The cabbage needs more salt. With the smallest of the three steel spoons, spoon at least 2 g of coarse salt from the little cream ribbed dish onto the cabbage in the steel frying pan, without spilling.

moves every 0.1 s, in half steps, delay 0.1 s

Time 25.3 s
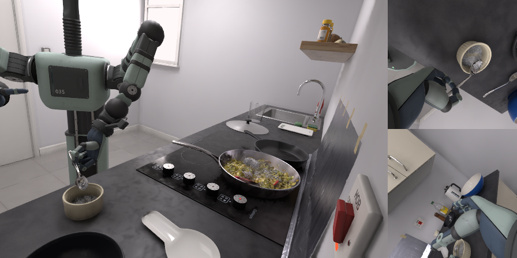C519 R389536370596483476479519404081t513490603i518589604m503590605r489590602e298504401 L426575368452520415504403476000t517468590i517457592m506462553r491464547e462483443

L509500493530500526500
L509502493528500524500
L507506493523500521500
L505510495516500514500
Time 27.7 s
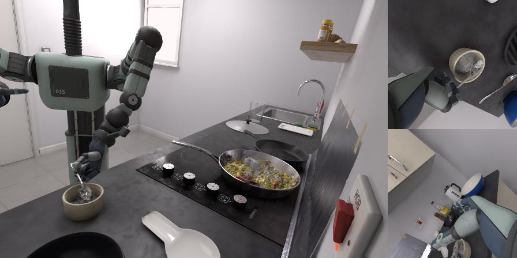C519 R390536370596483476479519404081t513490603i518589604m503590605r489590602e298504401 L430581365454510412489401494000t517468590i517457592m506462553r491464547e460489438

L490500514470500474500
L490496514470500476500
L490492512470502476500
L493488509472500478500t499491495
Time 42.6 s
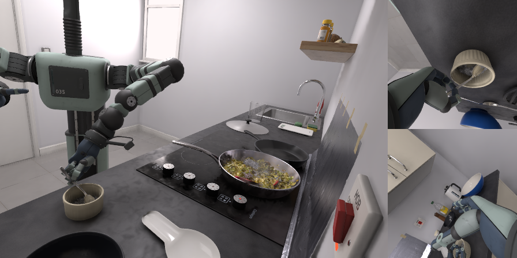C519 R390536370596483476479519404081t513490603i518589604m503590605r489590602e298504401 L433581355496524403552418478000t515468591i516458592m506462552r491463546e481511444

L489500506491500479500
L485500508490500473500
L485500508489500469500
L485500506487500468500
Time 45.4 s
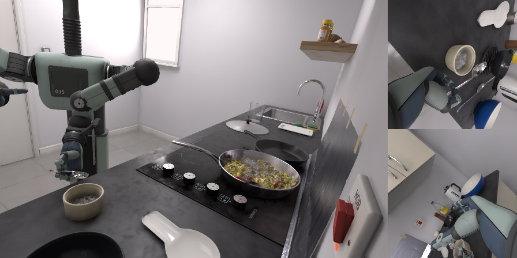C519 R390536370596483476480519404081t513490603i518589604m503590605r489590602e298504401 L424578362492495400477403506000t515468590i516458591m506462553r491464547e467512430

L505492519518524526500t502486492i503513491e568482563
L507492517518524526500t502487493i503512492e562490563
L509492517518524526500t501489494i502510493r500500499e558502562
L511494517516524526500t501490495i502509494e551510559
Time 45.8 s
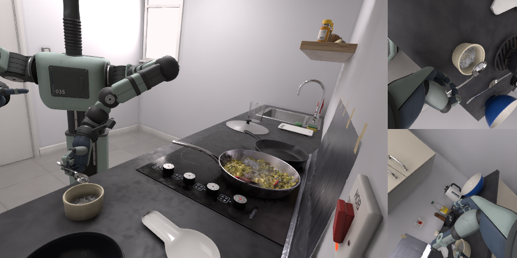C519 R390536370596483476480519404081t513490603i518589604m503590605r489590602e298504401 L424577365475505403496400496000t515468590i516458592m506462553r491464547e481510443

L512494514516524526500t501491495
L514496510518522526500
L511494506520518525500
L508494501524510527500
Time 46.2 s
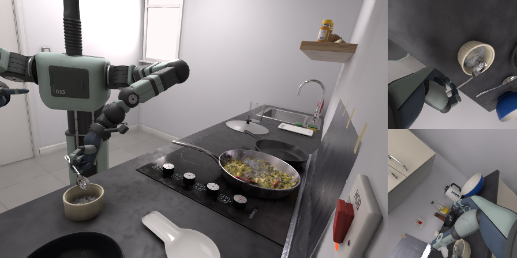C519 R390536370596483476479519404081t513490603i518589604m503590605r489590602e298504401 L427576368459511410513402483000t515468590i516458592m506462553r491464546e488512453

L506496497528504526500
L505498495528500526500
L505498493528500524500
L507500493526500522500
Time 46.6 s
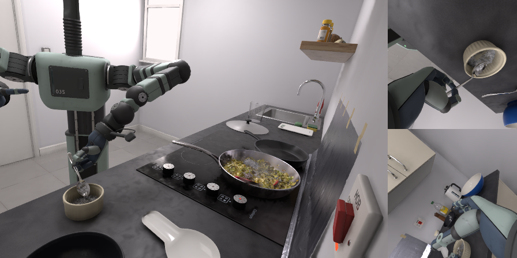C519 R390536370596483476479519404081t513490603i518589604m503590605r489590602e298504401 L428576366454521414531412463000t515468590i516458592m506462553r491464546e488512453

L507504493523500521500
L503510495517500516500
L504512497510500511500
L504512497505500505500
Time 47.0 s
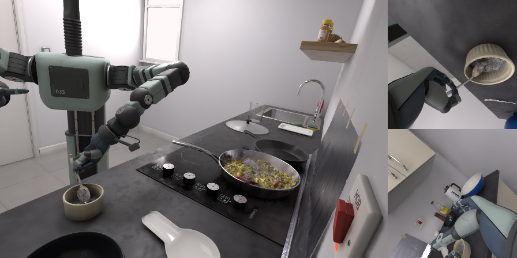C519 R390536370596484476479519404081t513490603i518589604m503590605r489590602e298504401 L430578365451526417541422452000t515468590i516458592m506462553r491464546e487514451

L505510495
L510506488
L514504486498500498500
L514502486497500496500
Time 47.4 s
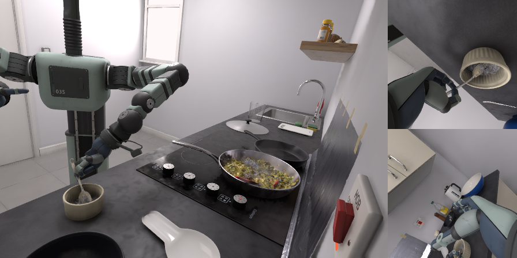C519 R390536370596483476479519404081t513490603i518589604m503590605r489590602e298504401 L432580362451526417541423452000t515468590i516458592m506462553r491464546e486515449

L514500486497500496500
L512500488495500497500
L509502491495500497500
L505502495493500495500
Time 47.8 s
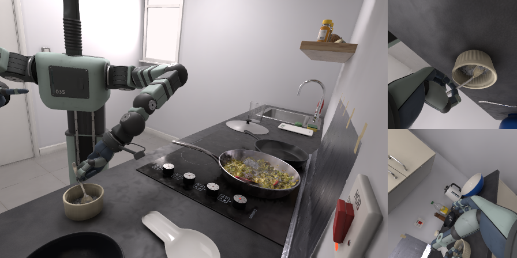C519 R390536370596483476479519404081t513490603i518589604m503590605r489590602e298504401 L435581359451525416539421453000t515468590i516458592m506462553r491464546e486516448

L500502500493498491500
L497502507488500488500
L491500509484500486500
L490500512479500483500
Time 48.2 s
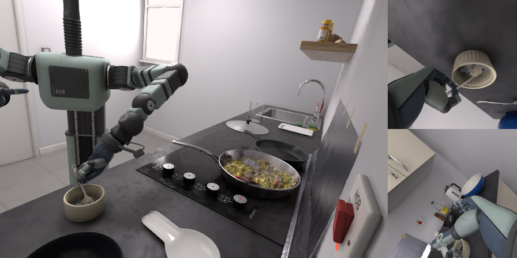C519 R390536370596483476479519404081t513490603i518589604m503590605r489590602e298504401 L434581360454522414533414461000t515468590i516458592m506462553r491464546e486515449

L490500514476500477500
L488502514474500476500
L488502514472500474500
L488502514472500474500
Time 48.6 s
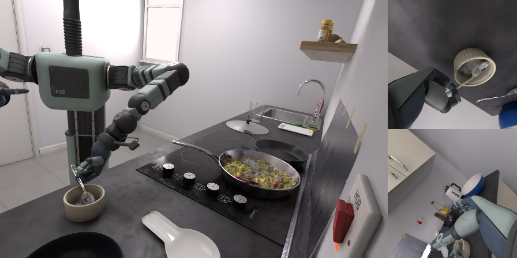C519 R390536370596483476479519404081t513490603i518589604m503590605r489590602e298504401 L432582362457513411517404478000t515468590i516458592m506462553r491464546e487515451

L488502514472500474500
L488504514472500474500
L490502514472500474500
L490500512472500474500
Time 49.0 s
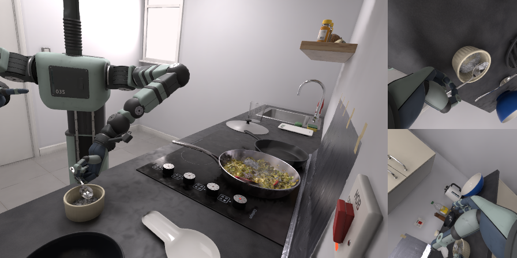C519 R390536370596483476479519404081t513490603i518589604m503590605r489590602e298504401 L430582364458502409498400499000t515468590i516458592m506462553r491464546e487516451

L490496512472500474500
L491492509472502476500
L493490509474502476500
L495488507479500479500
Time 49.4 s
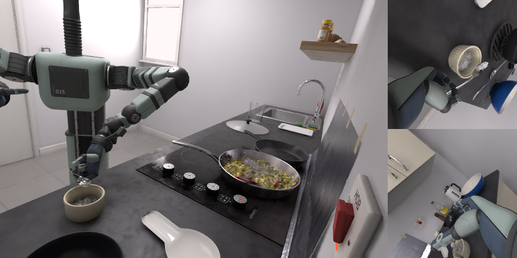C519 R390536370596483476479519404081t513490603i518589604m503590605r489590602e298504401 L429580366457491410480404519000t515468590i516458592m506462553r491464546e488520450

L495490507483500484500
L498492502491500491500
hold
L498498502498500500500
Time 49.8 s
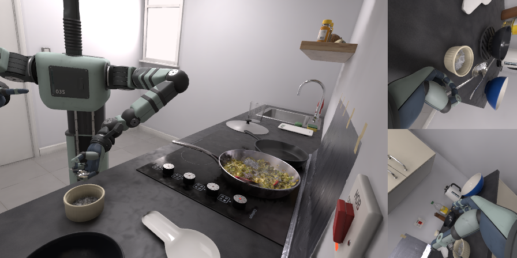C519 R390536370596483476479519404081t513490603i518589604m503590605r489590602e298504401 L428579366456488411473407526000t515468590i516458592m506462553r491464546e487521449

hold
hold
hold
hold
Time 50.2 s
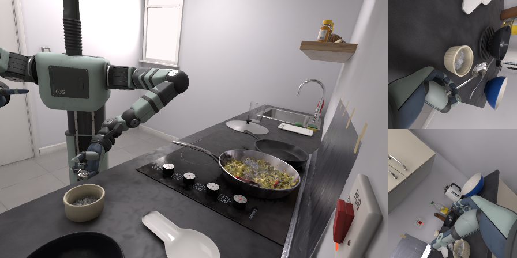C519 R390536370596483476479519404081t513490603i518589604m503590605r489590602e298504401 L428579367456487411473407527000t515468590i516458592m506462553r491464546e487522449

hold
hold
hold
hold
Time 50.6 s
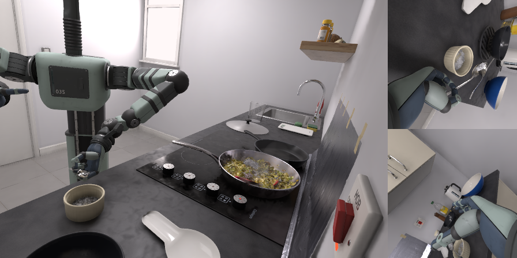C519 R390536370596483476479519404081t513490603i518589604m503590605r489590602e298504401 L428579367456487411473407527000t515468590i516458592m506462553r491464546e487522449

L503494504500498500500
L509488507500496500500
L524478513500490502500
L539466518503484504500
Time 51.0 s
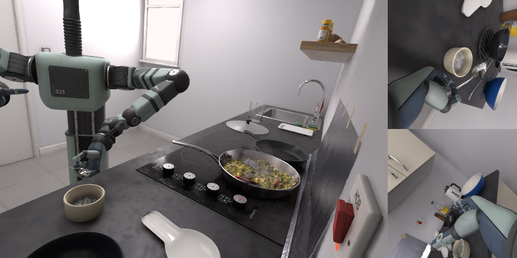C519 R390536370596483476479519404081t513490603i518589604m503590605r489590602e298504401 L431577367460487409473407525000t515468590i516458592m506462553r491464546e489520452

L550454525503478506500e521476547
L559446528503474506500e520474552
L565446527505474505500
L569446526503472504500t502490495
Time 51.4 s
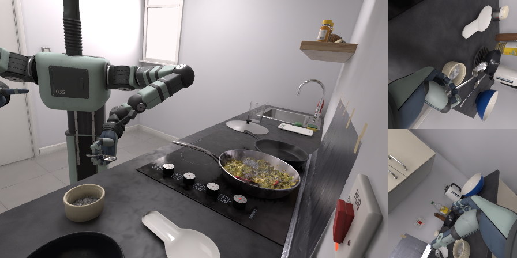C519 R390536370596483476479519404081t513490603i518589604m503590605r489590602e298504401 L444567372476488404473405518000t515468590i516458592m506462553r491464546e493515463

L571458528503472504500t502488493i502511492r500500501
L573470529503472504500t502486492i503513490
L579482529503470504500t503485491i504514489
L581490528501470504500t503483489i504516487
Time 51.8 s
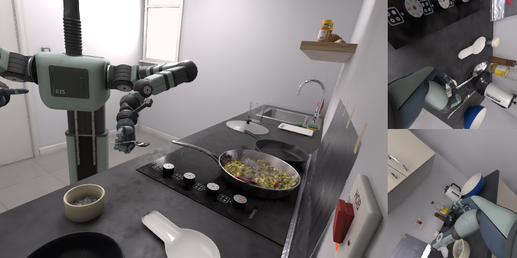C519 R390536370596483476480519404081t513490603i518589604m503590605r489590602e298504401 L461560378497490401473404510000t515468590i516458592m506462553r491464547e496512473

L581492528501472504500t503482487i504517485
L583492530501472504500i504517486
L583492530501470504500t503483489i504515487
L585492530500470502500t503482488i504517487
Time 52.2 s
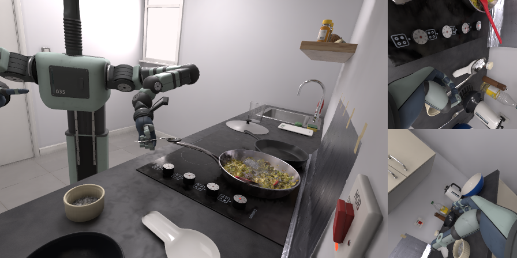C519 R390536370596484476480519404081t513490603i518589604m503590605r489590602e298504401 L480559384519491402474403504000t515467590i516458591m506462553r491464547e498516483

L585492528500472502500
L587494527501470504500t503484489i504515488
L587494527501470504500t502486492i503513491r500500499
L587492527501472504500t502484490i503514489
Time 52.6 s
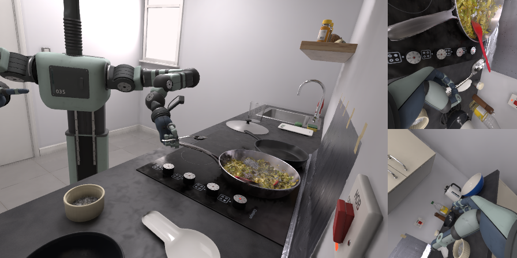C519 R390536370596484476479519404081t513490603i518589604m503590605r489590602e298504401 L500558389539492408477403498000t515467590i516458591m506462553r491464547e499520489

L583492526499472506500t502485491i503514490
L576492521497472509500t502487492i503512491
L565494516494472515500t502490494i502510493m500500499
L556496512493474519500t501492496i501508495
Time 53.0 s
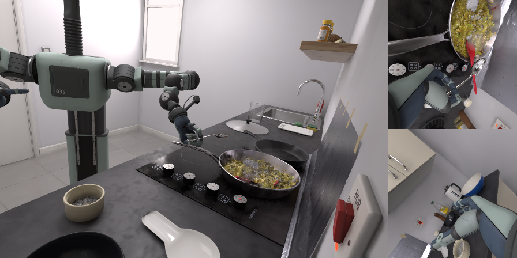C519 R390536370596484476479519404081t513490603i518589604m503590605r489590602e298504401 L517557394557494418485401496000t515468590i516458591m506462553r491464546e499522492

L552496510491474524500i502508495
L548496509489474524500
L550496509488474526500t501491495m500500501
L550498509490474526500
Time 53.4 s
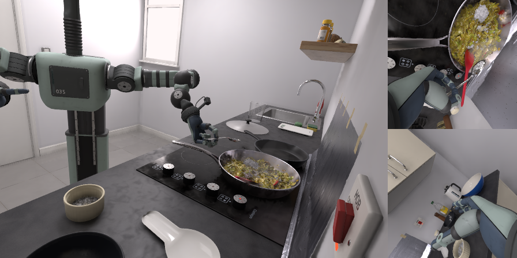C519 R390536370596484476479519404081t513490603i518589604m503590605r489590602e298504401 L529557396572501431503400502000t515468590i516458592m506462552r491464546e499521491

L550498511490474526500
L550496511488476526500
L546496513484480527500
L541496514482484527500
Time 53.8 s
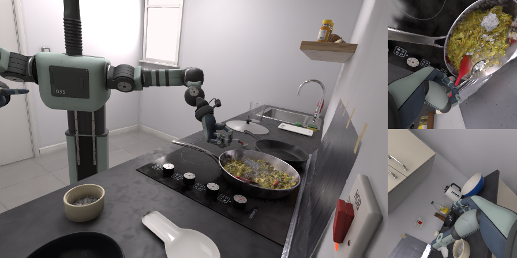C519 R390536370596484476479519404081t513490603i518589604m503590605r489590602e298504401 L541557398582511444522403513000t515468590i516458592m506462553r491464546e499519490

L537496515480488527500
L533494515478490528500
L531496518478490528500
L531494516478490528500
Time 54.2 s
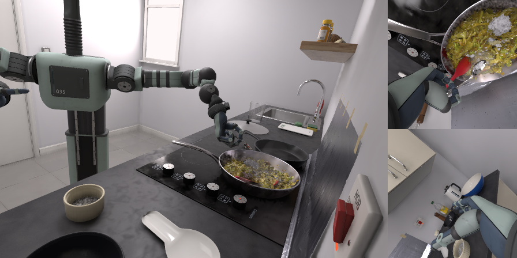C519 R390536370596484476479519404081t513490603i518589604m503590605r489590602e298504401 L549557401583520448540413530000t515468590i516458592m506462553r491464546e499523493

L529494516478492528500
L525492517476496528500
L519488517476498528500
L517484516476498528500
